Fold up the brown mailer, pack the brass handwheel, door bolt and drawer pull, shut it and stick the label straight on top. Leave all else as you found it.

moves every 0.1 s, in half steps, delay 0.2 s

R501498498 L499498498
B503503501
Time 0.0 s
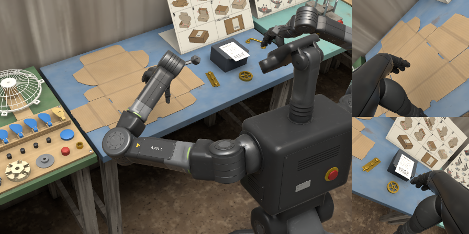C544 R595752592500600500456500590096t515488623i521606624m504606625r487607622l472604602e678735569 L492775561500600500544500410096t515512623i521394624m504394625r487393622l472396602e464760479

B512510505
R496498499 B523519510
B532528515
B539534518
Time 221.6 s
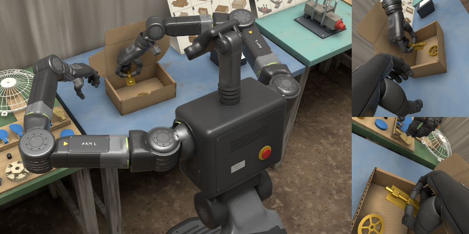C544 R462780585500600500403500476003t518534606i519558608m506545563r490542556l478542551e563727596 L429767551510598514442518421050t515486624i521421625m504420626r488421622l473418609e413735450

R504562499
R504562499e494528500
R502558499
R502542499
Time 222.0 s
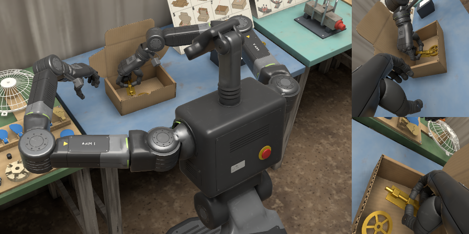C544 R462793585500600500403500476003t518534606i519558608m506545563r490542556l478542551e562734596 L429767551510598514442518421050t515486624i521421625m504420626r488421622l473418609e413735450

R504524499i502489493r500501500
R504514499
R502512499
R502512499
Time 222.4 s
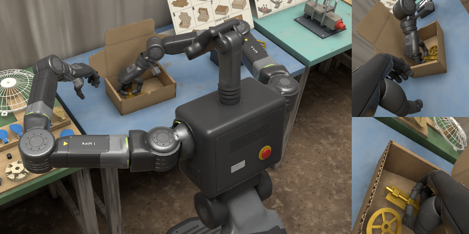C544 R462802585500600500403500476003t518534606i518558608m506545563r490543556l478542551e561739596 L429767551510598514442518421050t515486624i521421625m504420626r488421622l473418609e413735450

R502512499
hold
Rt501508497i502491495
Rt500503499i500497499
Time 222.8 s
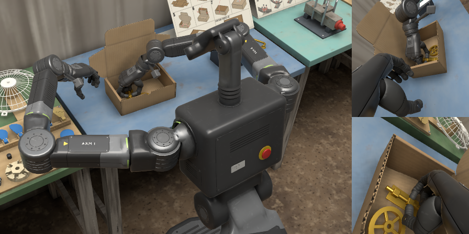C544 R462805585500600500403500476003t518534606i518558608m506545563r490543556l478542551e561741596 L429767551510598514442518421050t515486624i521421625m504420626r488421622l473418609e413735450

R504496499t500499500i500501500
Rt500498500
Rt500497500i500502499
Rt500497501i499502500
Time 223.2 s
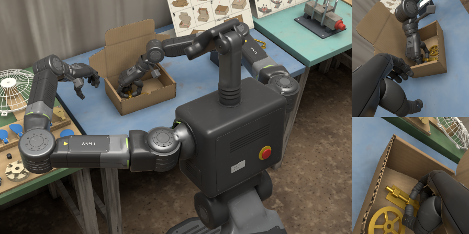C544 R462805585500600500403500476004t518533606i518560608m506545563r490543556l478542551e561741596 L429767551510598514442518421050t515486624i521421625m504420626r488421622l473418609e413735450

Rt500495500i499506500m500500502r500499501l500499501
R502498499t500495500m500499506r500500503l501497503
Rt500495500m500500506r500498506l500499503
Rm500500506r500499503l501499505
